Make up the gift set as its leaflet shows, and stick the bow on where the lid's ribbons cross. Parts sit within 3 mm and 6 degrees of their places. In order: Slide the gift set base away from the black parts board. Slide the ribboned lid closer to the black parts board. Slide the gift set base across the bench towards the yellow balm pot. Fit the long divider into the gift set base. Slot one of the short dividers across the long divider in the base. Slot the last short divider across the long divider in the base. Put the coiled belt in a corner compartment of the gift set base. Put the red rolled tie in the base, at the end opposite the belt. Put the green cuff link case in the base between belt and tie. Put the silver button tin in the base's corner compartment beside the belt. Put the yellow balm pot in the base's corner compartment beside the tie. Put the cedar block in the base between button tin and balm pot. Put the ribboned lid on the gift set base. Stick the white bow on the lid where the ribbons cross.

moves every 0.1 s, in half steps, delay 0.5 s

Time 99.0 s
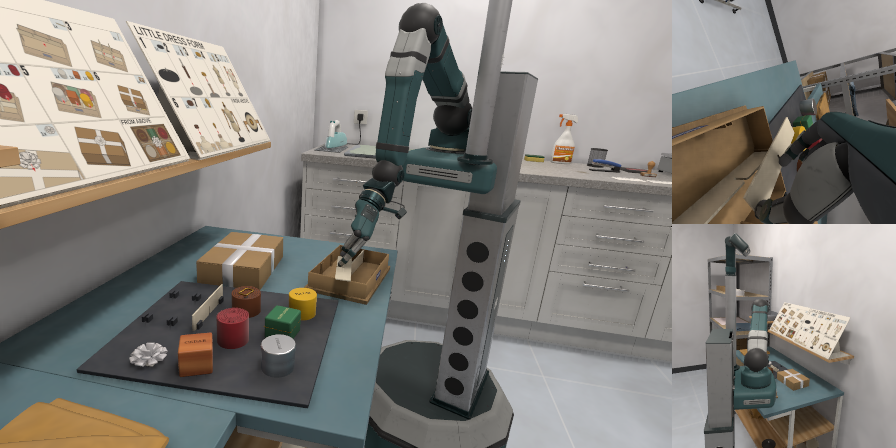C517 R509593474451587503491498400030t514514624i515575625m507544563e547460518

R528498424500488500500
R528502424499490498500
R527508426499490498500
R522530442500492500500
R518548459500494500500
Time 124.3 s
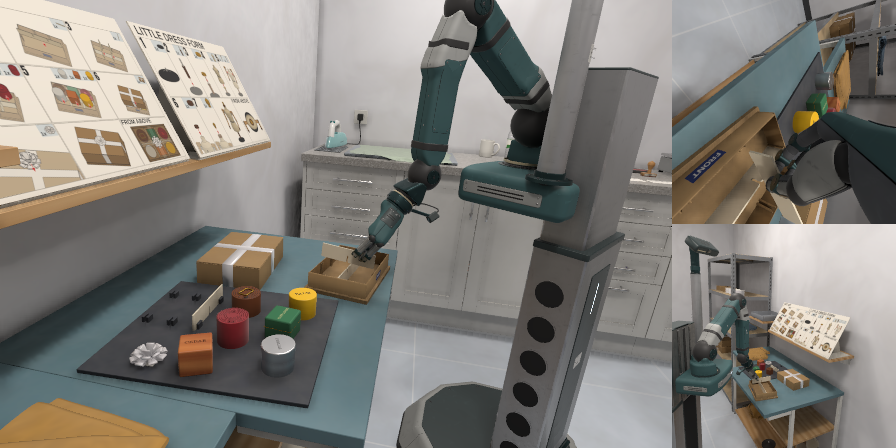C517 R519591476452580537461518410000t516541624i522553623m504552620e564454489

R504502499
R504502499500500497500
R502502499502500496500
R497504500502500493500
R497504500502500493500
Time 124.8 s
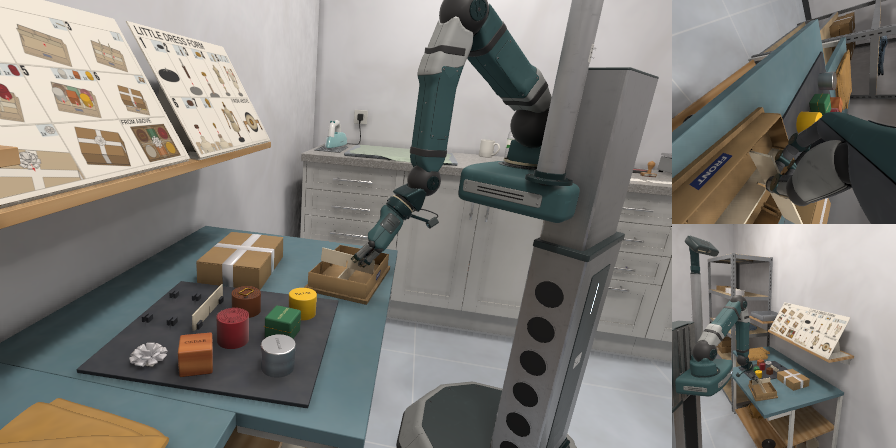C517 R519594476452579537461518410000t516541624i522553623m504552620e562457488

R497502500502500496500
hold
hold
hold
R500508500502500496500
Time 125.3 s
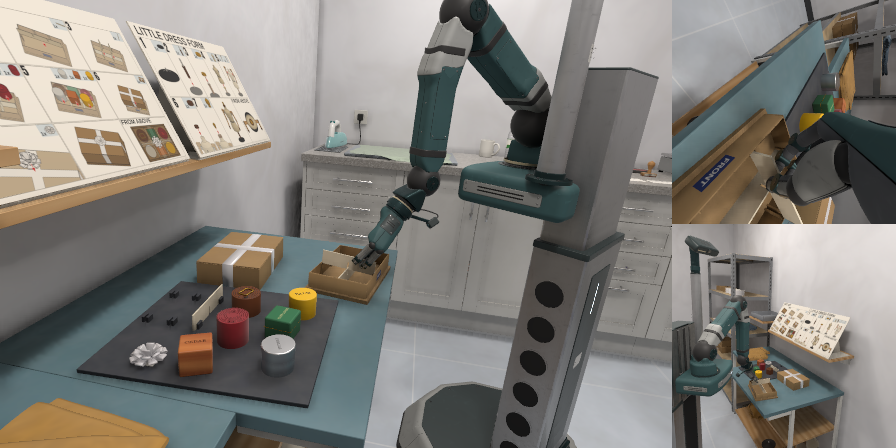C517 R519595476454581537461520410000t516541624i522553623m504552620e562457487

R499516498502500493500
R499520498
R500520500
R501520502
R500518500
R499514498
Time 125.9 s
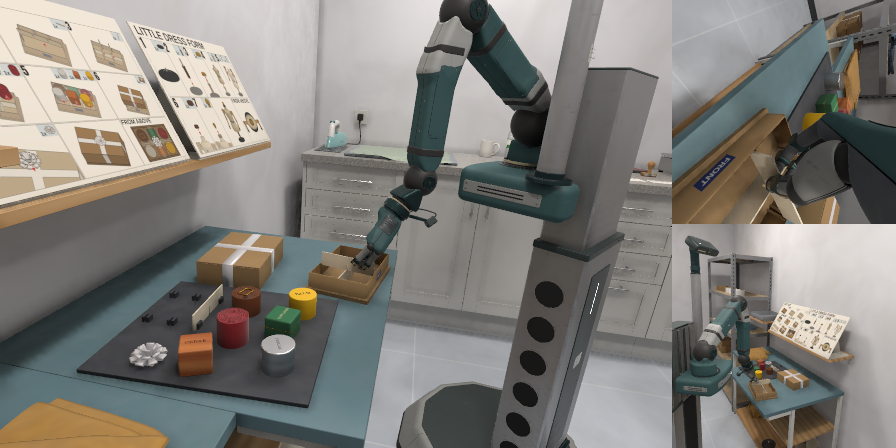C517 R519596476456581538462522410000t516541624i522553623m504552620e562457487

R502510499
hold
hold
hold
Rt500497499i500505500m499508503
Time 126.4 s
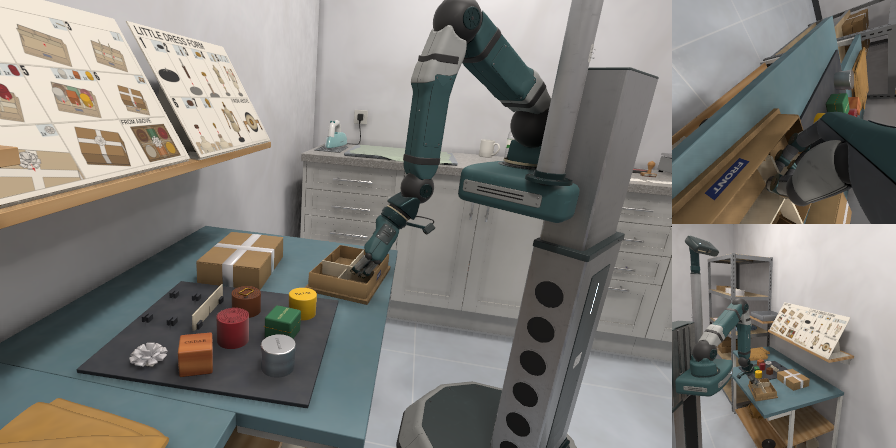C517 R519601476458582539462523410000t516540624i522553623m504552620e559462486

Rt501495499m500507502
Rt502495499i499505500m500508502
Rt502492500i500505500m500508502
Rt499494501i500506502m500506502
Rt498496501i500503502m500503502
Rt498499501i499499501m500500502
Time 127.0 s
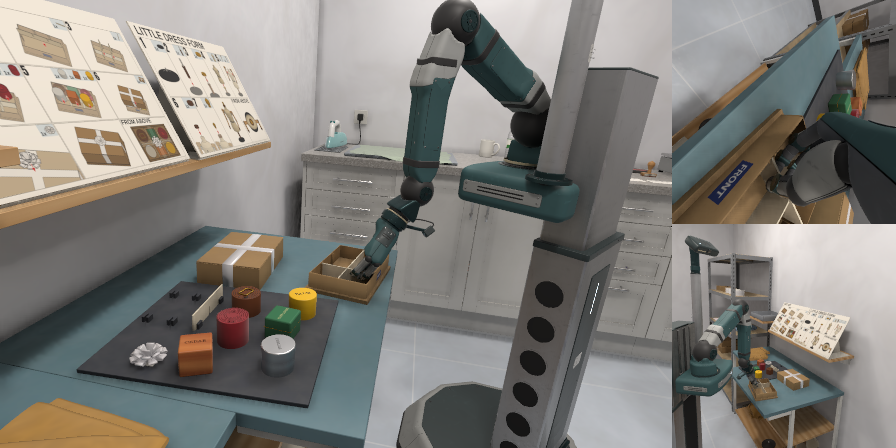C517 R519602475458582539462523410000t516540624i522554623m504552620e558463486

Ri499499501m500498501
hold
hold
hold
R497476500497506497500
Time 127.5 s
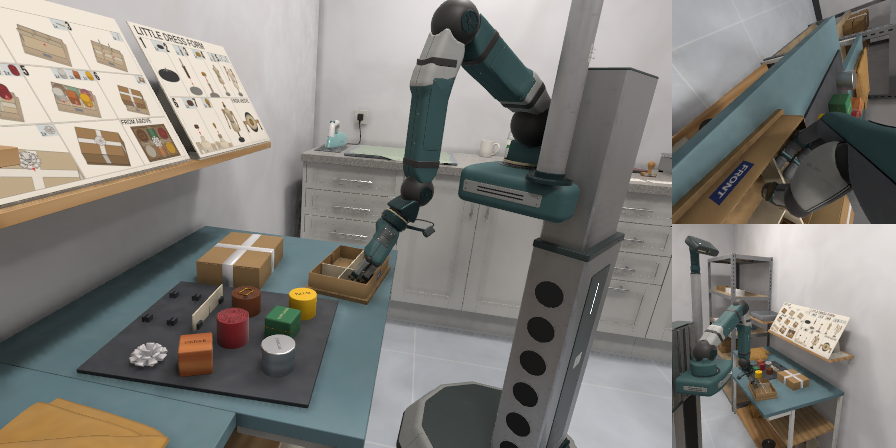C517 R519602475458582539462523410017t517531624i522563624m504564624e558463486

R492452496494512492500
R481436490490520488500
R472434482487524485500
R462444477486528483500
R461458475486530483500
R462472477486530486500
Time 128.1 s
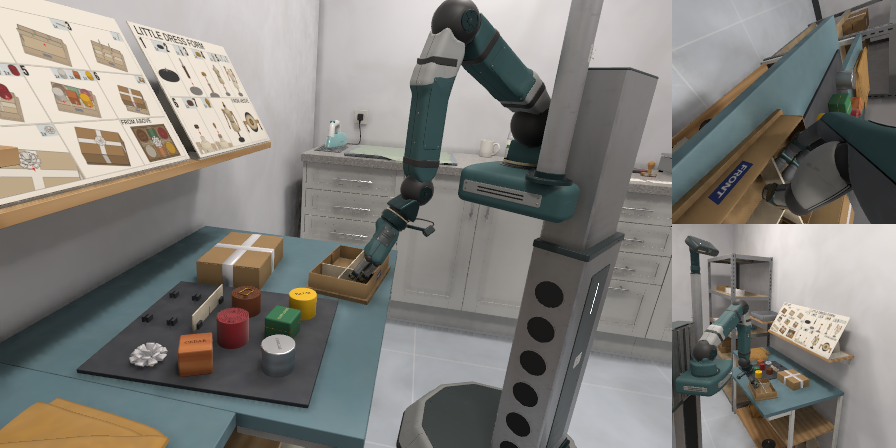C517 R519601475459583539461523411015t516531624i521562625m504562625e559461486

R462478477485530489500
R465484477484532490500
R468488480484532490500
R469492482485530492500
R472494482484530493500
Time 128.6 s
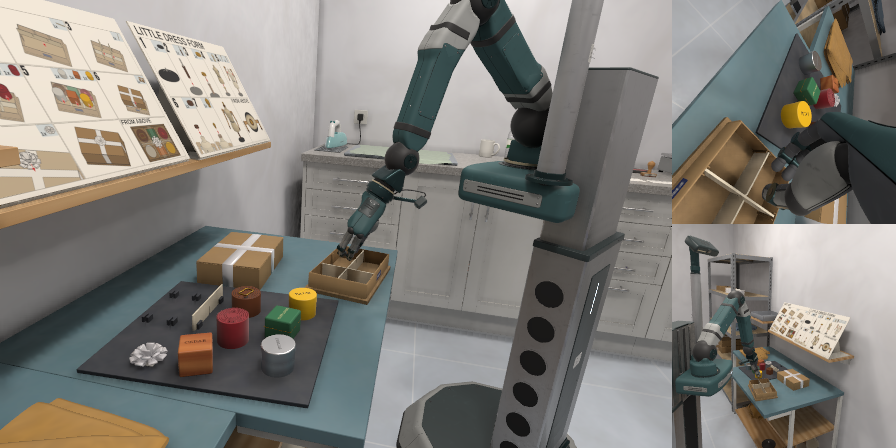C517 R512586470480591536445520419015t516531624i521562625m504562625e568450490

R472496482482532494500
R472498482482532494500
R473498483483532496500
R474500485482530497500
R474498485482530500500
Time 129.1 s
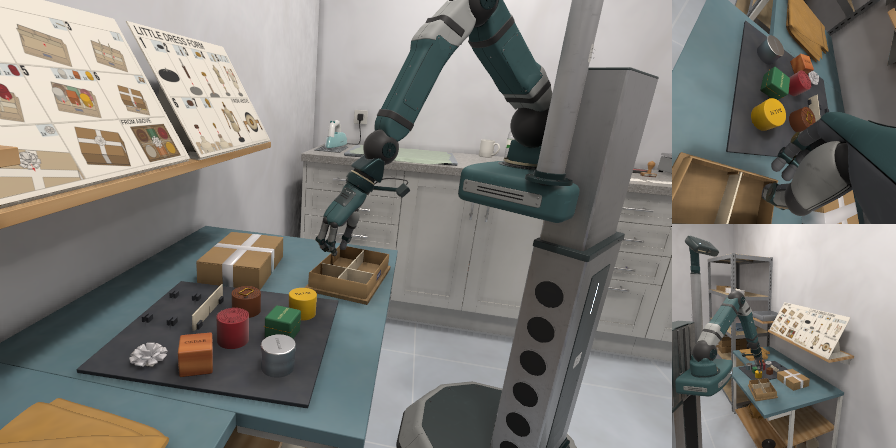C517 R504582464498597526426516435015t516531624i521562625m504562625e567451490

R472498485482530500500
R472500485480530498500
R472500482479530500500
R471500480478530502500
R468500480477528504500
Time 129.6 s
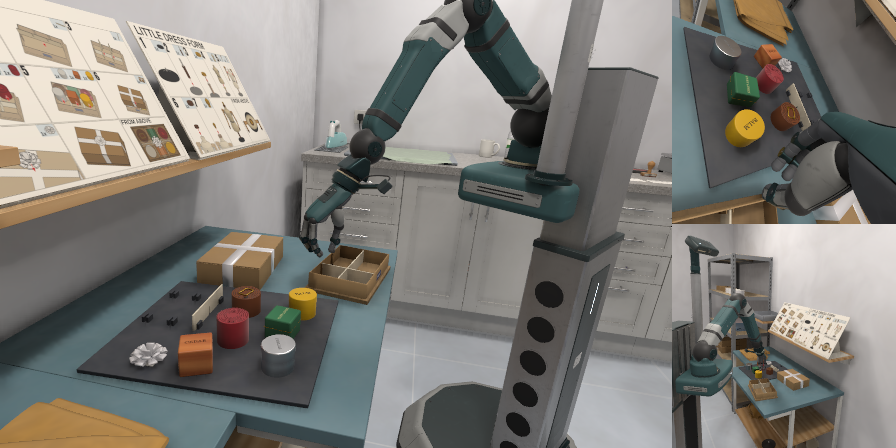C517 R497582459508599509410511457015t516531624i521562625m504562625e564454489

R466502479477526506500
R464502475475526508500
R461502472474524509500
R455500468474524509500
R448504463472522510500
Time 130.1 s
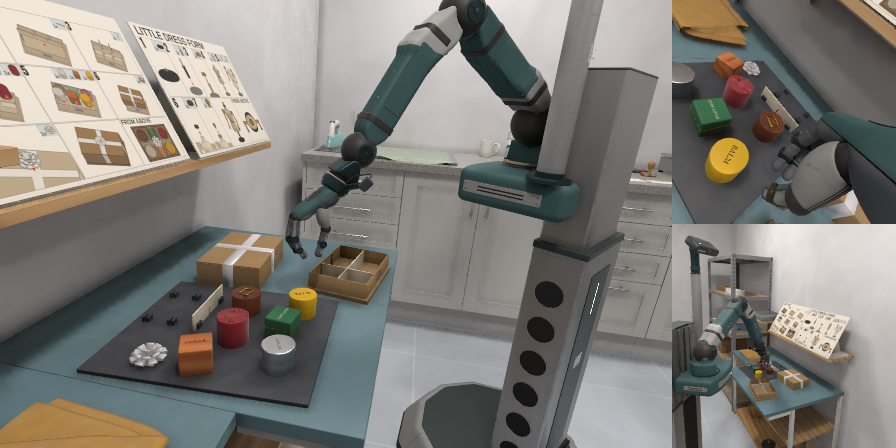C517 R489582453508599488402506482015t516531624i521562625m504562625e561458488

R438508458472518513500
R431514451475514513500
R429520450478510511500
R448528463485506507500
R469530479
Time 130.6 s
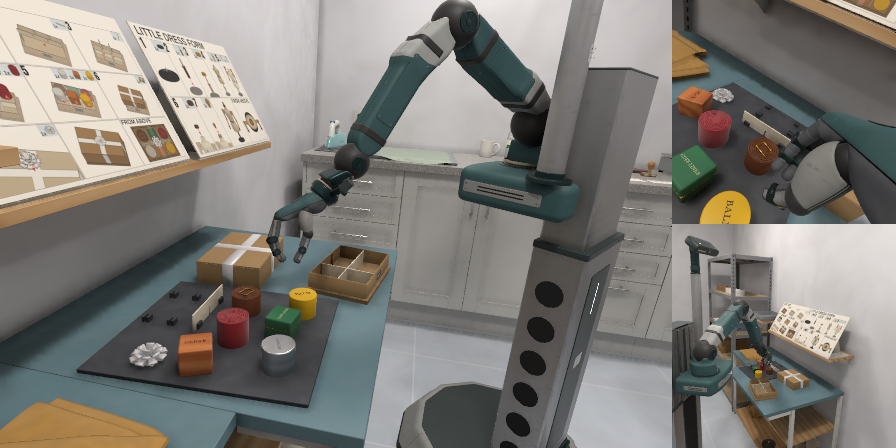C517 R478582445497593464400499505015t516531624i521562625m504562625e558464486

R486518493497500503500
R496506498
hold
hold
B504500501
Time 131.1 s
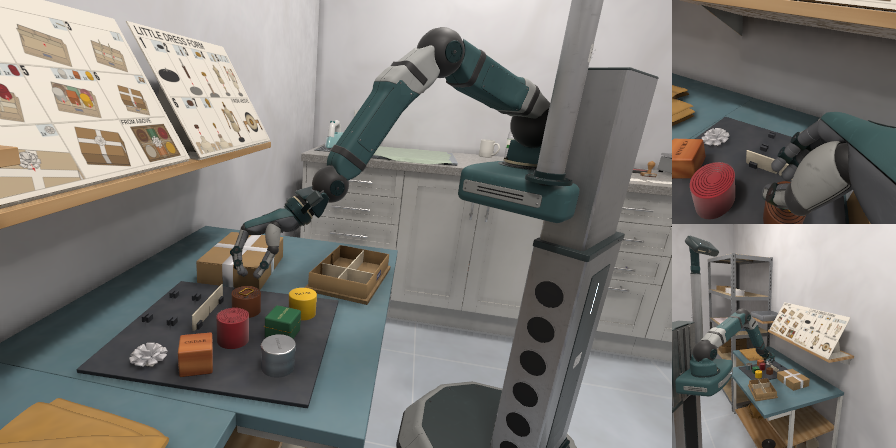C517 R461586432484584447402493518015t516531624i521562625m504562625e551479481

B515500506
R498500501500500500500 B531500511
B544500510
R497502505 B552500511
B554499513
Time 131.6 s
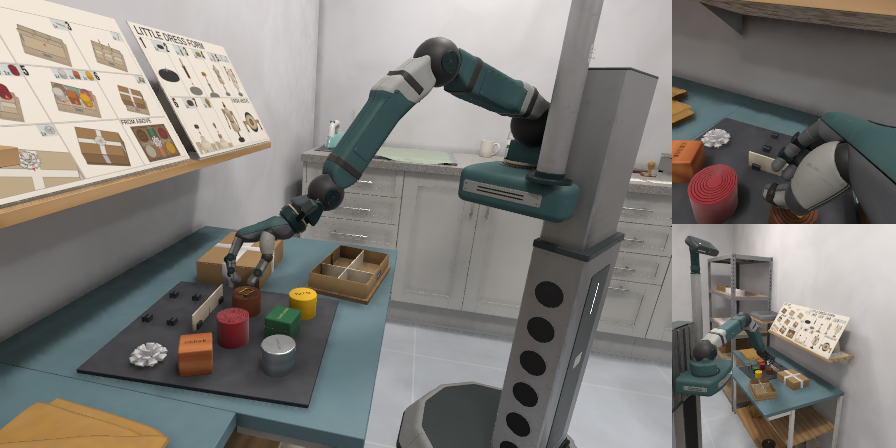C517 R459588431483583446402492519015t516531624i521562625m504562625e550482480

B550499512
B540499510
B525498506
hold
hold
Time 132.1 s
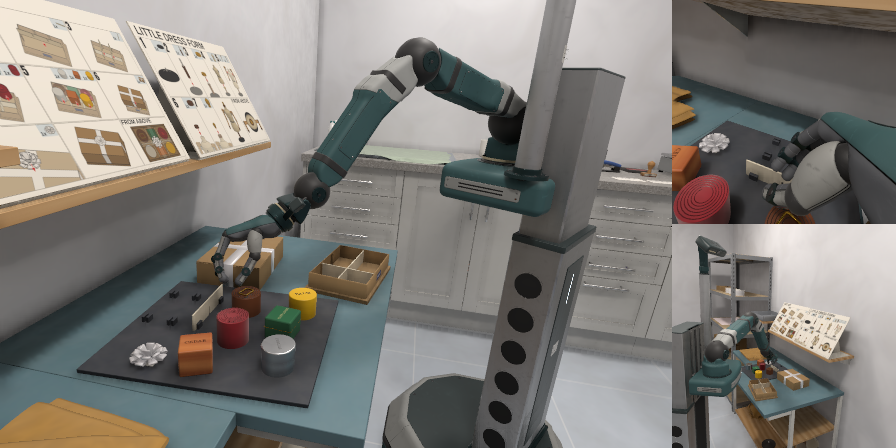C517 R452588432487583445401492512015t516531624i521562625m504562625e539483487

hold
hold
hold
hold
hold
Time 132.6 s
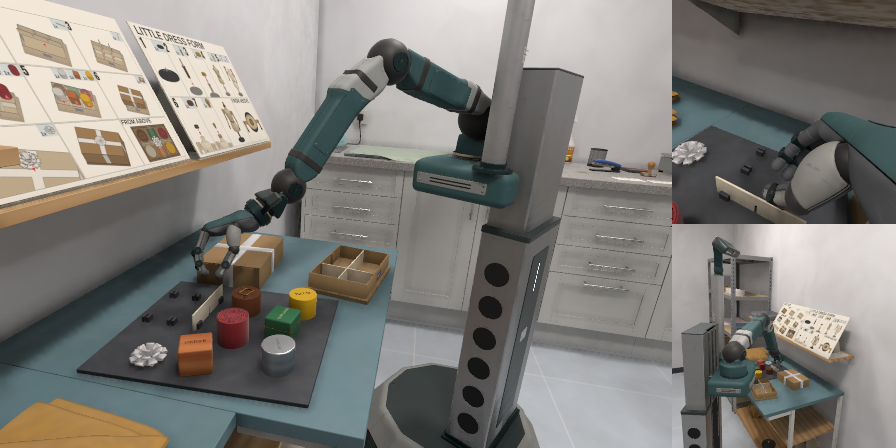C517 R442589439489583445401492509015t516531624i521562625m504562625e527483496

hold
hold
R501518504 B500500500
R502538509
R502550509503500500500
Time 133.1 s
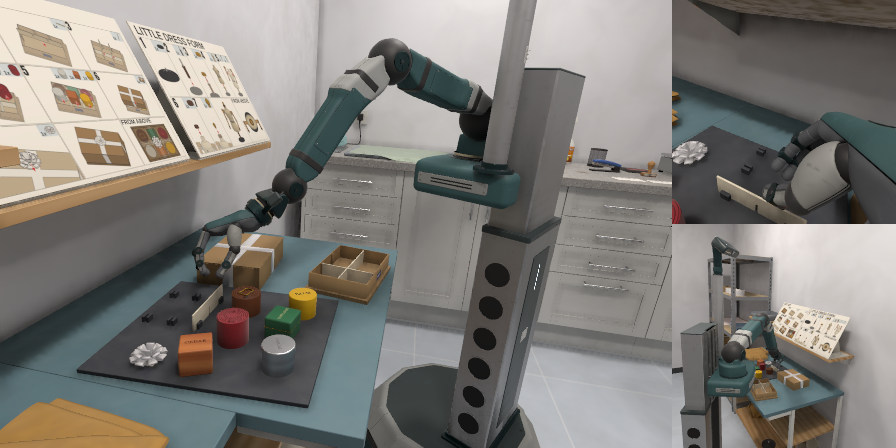C517 R442588438489583445401492508015t516531624i521562625m504562625e527482496

R502552506
R500544503
R500534503
R500518500
hold
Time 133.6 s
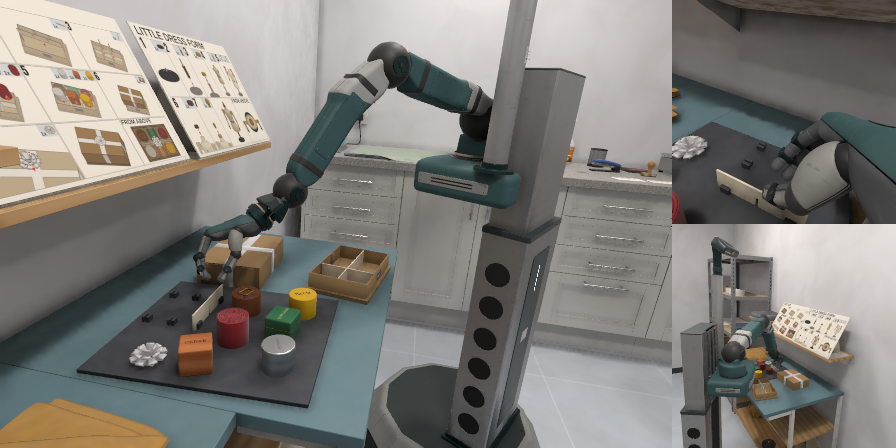C517 R443592439489583445401492508015t516531624i521562625m504562625e526485495

hold
hold
Rt500512498i500490497m501490496
hold
Rt501512498i500491497m501491496
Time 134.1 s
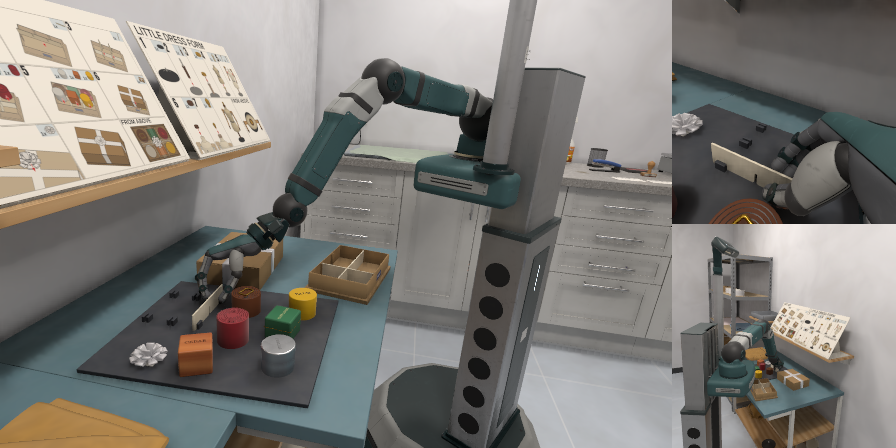C517 R443603439489583446401492508015t516531624i521562625m504562625e524493495

Rt501510498i499492497m500492496
Rt502513496i499491496m500491495
Rt502515495i499490496m500491494
Rt502517493i499490495m501491494
Ri500490495
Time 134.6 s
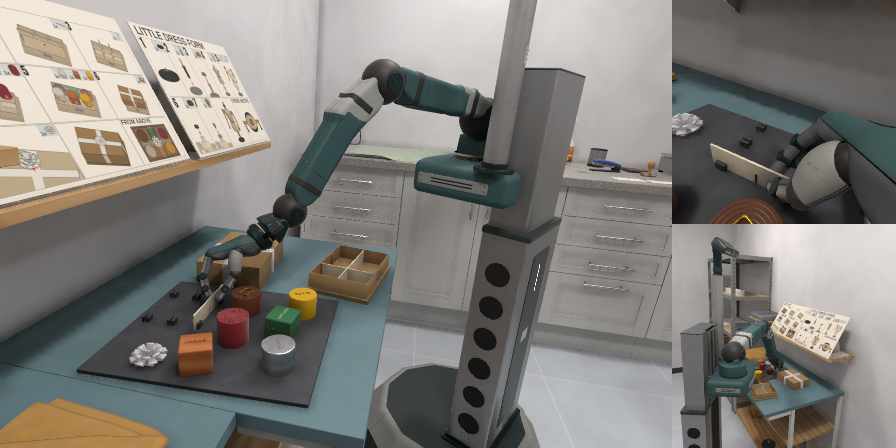C517 R443603439489583446401492508000t516540623i521554623m504554622e524493495

R500500503
Rt502517494m501491494
hold
hold
R500486500
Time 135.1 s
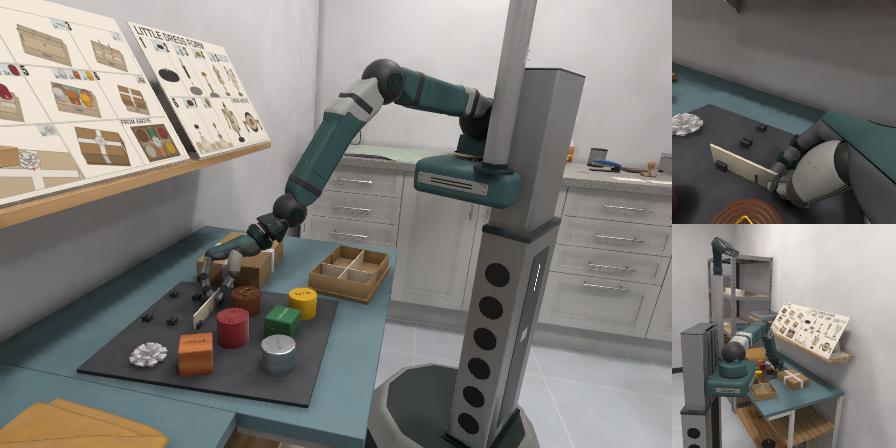C517 R443603439489583446401492508000t515540624i520552622m504552621e524493495

R501474502
R503464503
R502456509499502498500
R510450521500504497500
R518446537499506496500
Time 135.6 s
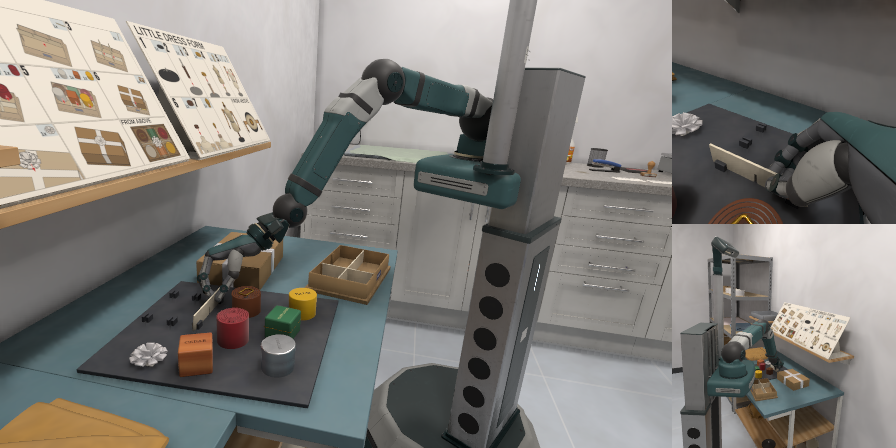C517 R443602439489583446401492508000t516540624i523552622m506552620e524493495

R527452558499508496500
R535462573499512493500
R541476583498514491500
R543488589498516491500
R543496592498516491500
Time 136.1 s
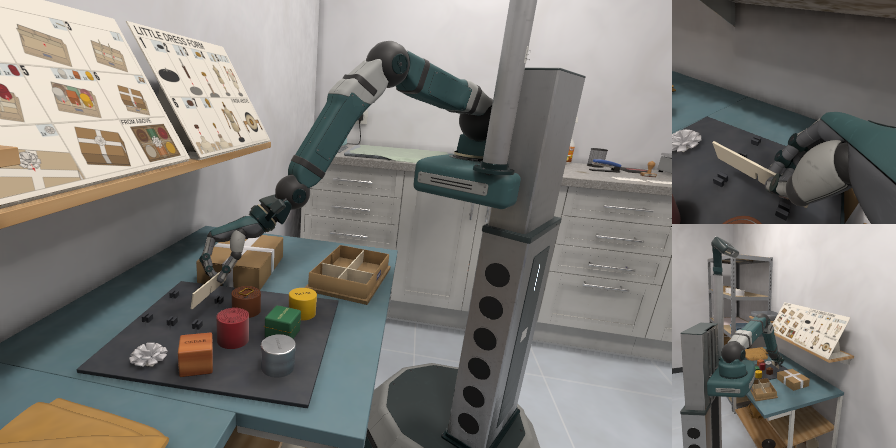C517 R444593441489583446401493509000t516540624i522552622m506551620e526484496

R543500592498516491500
R544500593498518491500
R544502593499518493500
R542504590498518494500
R539506584499516496500
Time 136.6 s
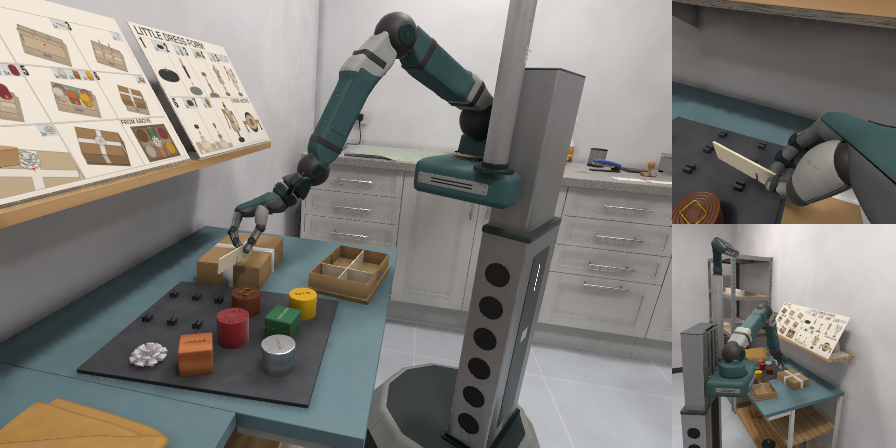C517 R454584463487583446402499522000t516540624i522552622m506551620e530468505

R530508567500512497500
R520512546500508497500
R509508524
R504504507500502500500
hold
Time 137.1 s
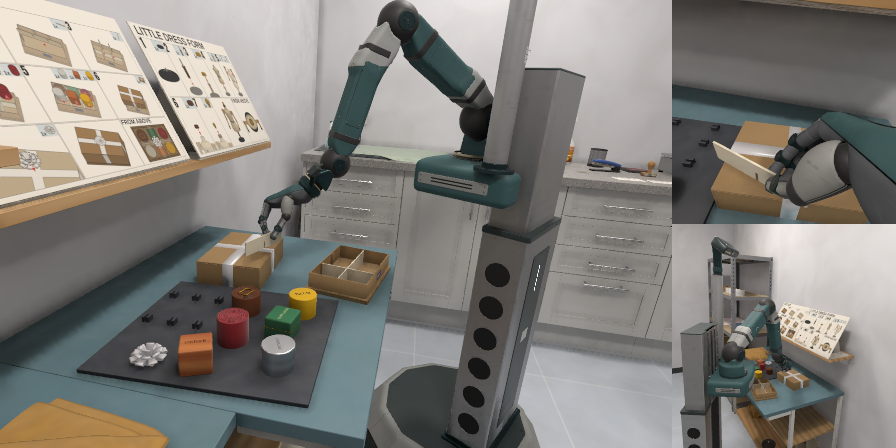C517 R465584487483583446408505538000t516540624i522552622m506551620e532459515

hold
B500500499
B500500493
B500500481
R500498503 B500500466
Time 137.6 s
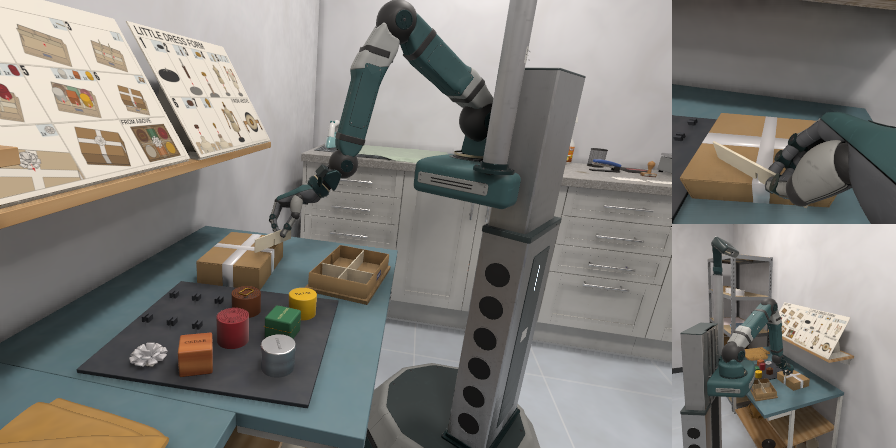C517 R469586495481583447410506543000t516540624i522552622m506551620e532458520

B500500454
R500500503 B500500443
B500500434
B500500428
B500500424
B500500423
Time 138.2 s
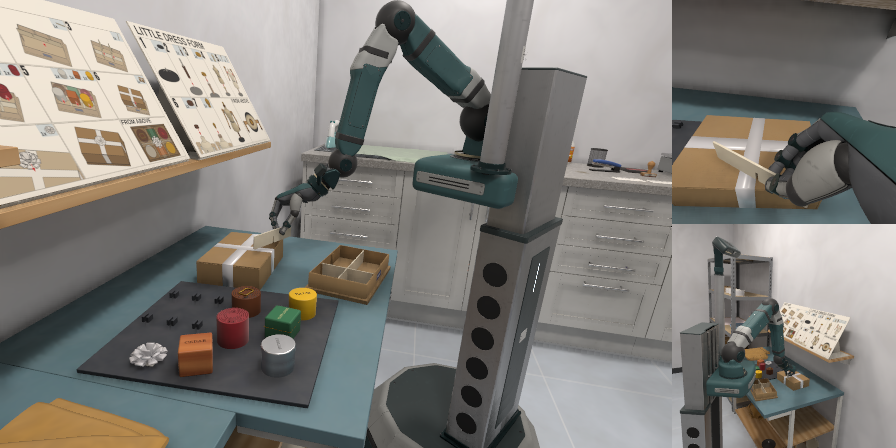C517 R468586503478583448412506547000t516540624i522552622m506551620e532458524

B500500425
B500500430
B500500437
B500500446
B500500457
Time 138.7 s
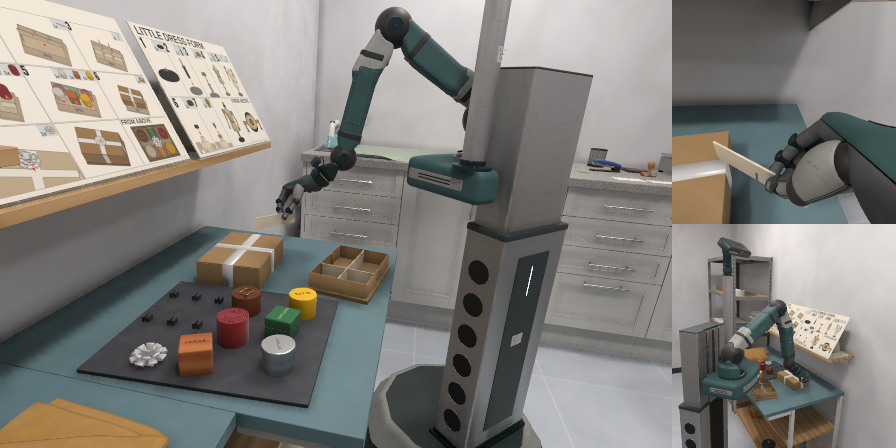C517 R466586538466583455426506567000t516540624i522552622m506551620e534458542

B499500470
B499500483
R499500496 B498500494
B494500497
R500500500 B488500493
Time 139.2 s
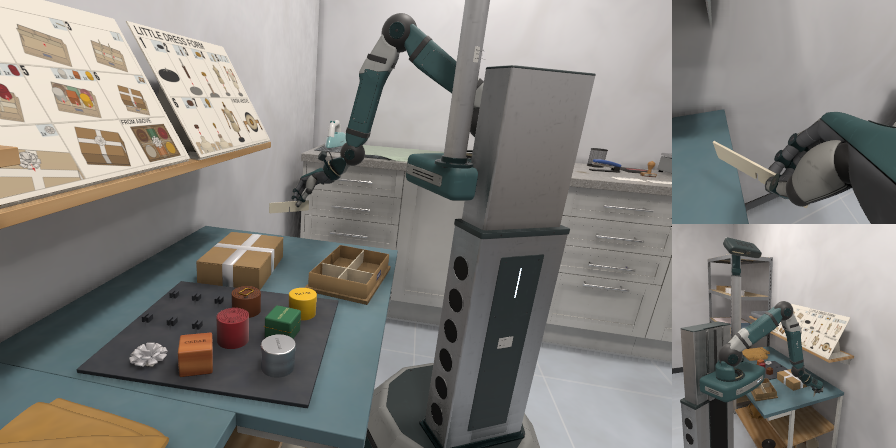C517 R474586573456583465445506583000t516540624i522552622m506551620e540458560

B480500487
B473500482
B466501478
B460501474
R501498502 B454501472
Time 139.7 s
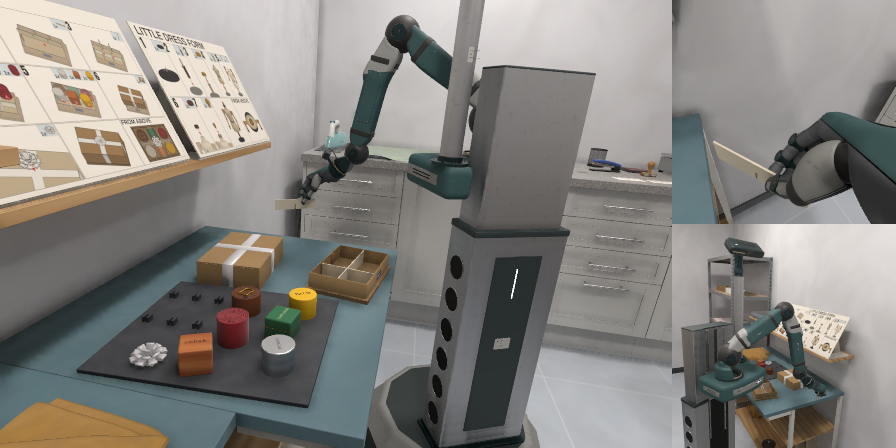C517 R477586579454583467450507586000t516540624i522552622m506551620e543458563

B449501469
B444502464
B439502461
B435502460
B433503459
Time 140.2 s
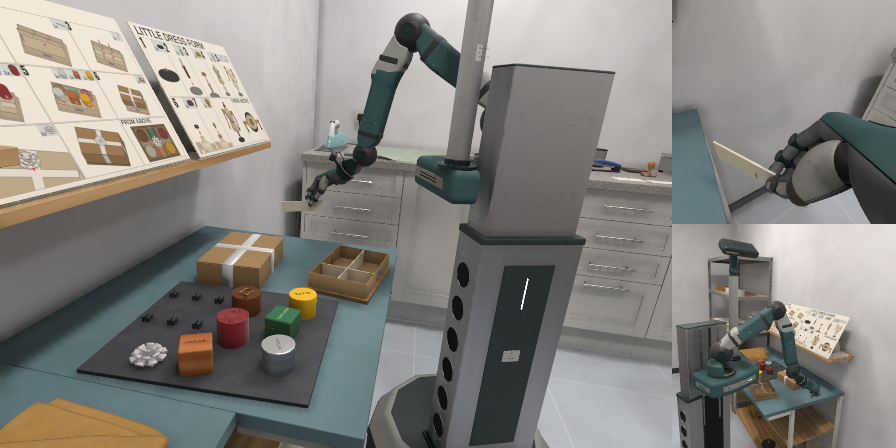C517 R484586573452583471456507590000t516540624i522552622m506551620e549459553

B430503456
B428503457
B426503456
B426503455
B426503454
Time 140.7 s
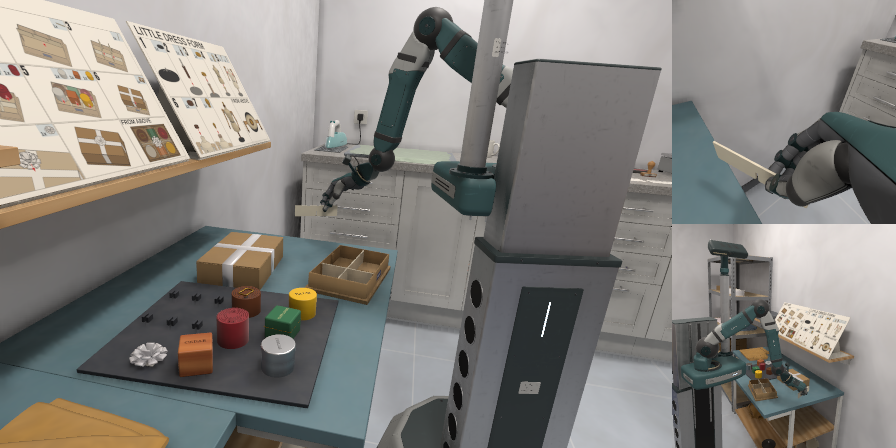C517 R497586559449583477468507595000t516540624i522552622m506551620e558458530

B427503455
B428503456
B430503457
B433503459
B436503461
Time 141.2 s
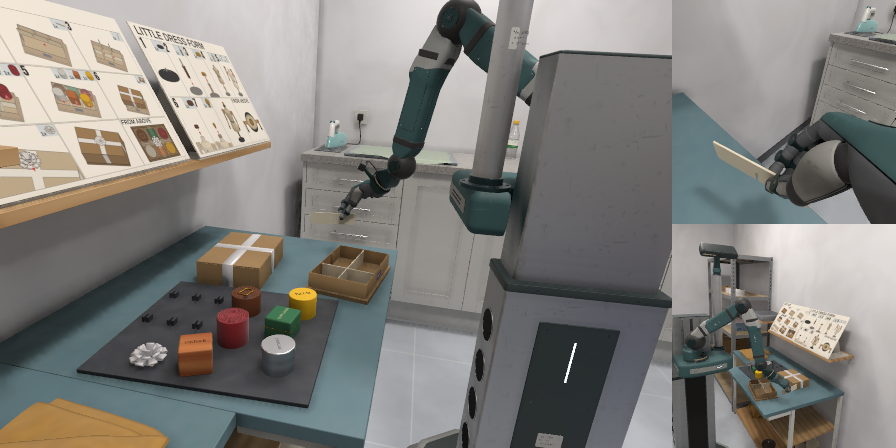C517 R510586539446583486485506599000t516540624i522552622m506551620e565458500

B440502464
B445502467
B450502470
B455502473
B461501477
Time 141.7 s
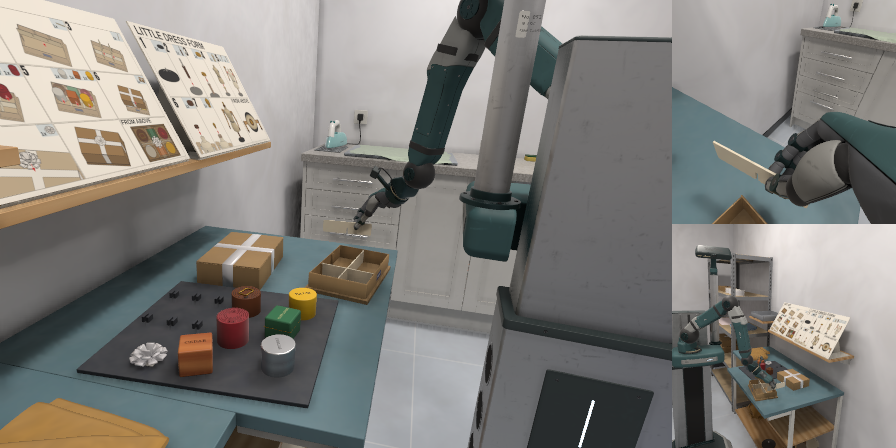C517 R520586518444583495501506600000t516540624i522552622m506551620e568458470

B467501481
B474501484
R500500500 B481501489
B488501494
hold
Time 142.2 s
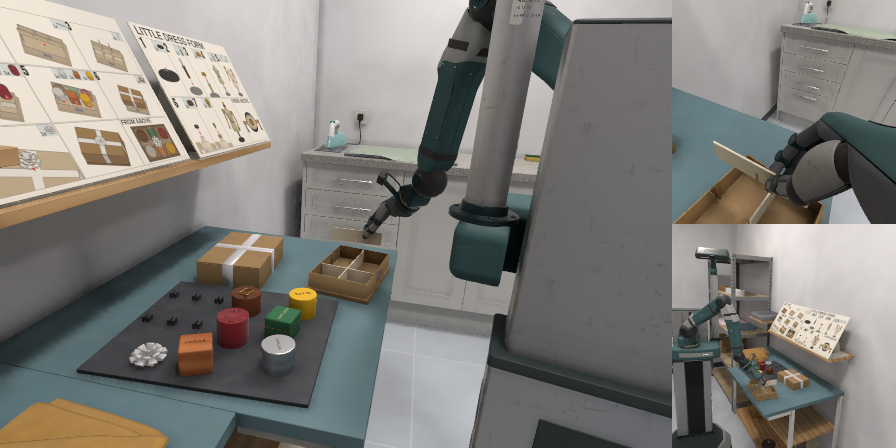C517 R524586501444583502514506599000t516540624i522552622m506551620e566458448

hold
hold
hold
R499500498
hold
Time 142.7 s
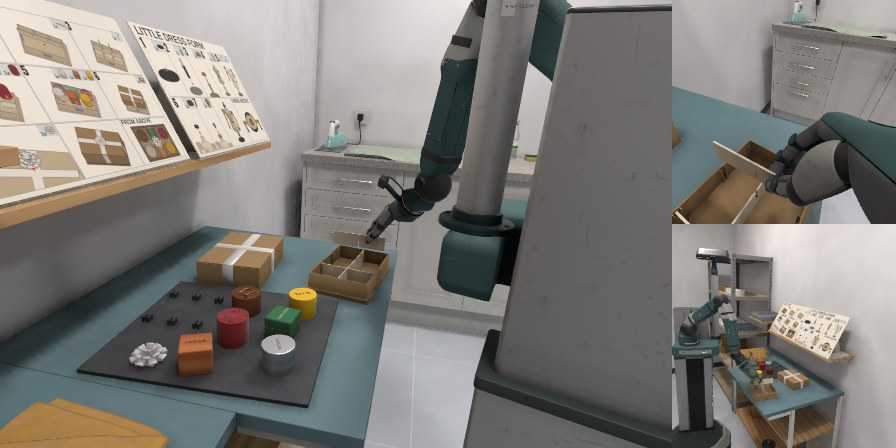C517 R525586492444583505518506598000t516540624i522552622m506551620e565458437

hold
hold
hold
R500510503492502499500 B500500500
R499520506485506497500
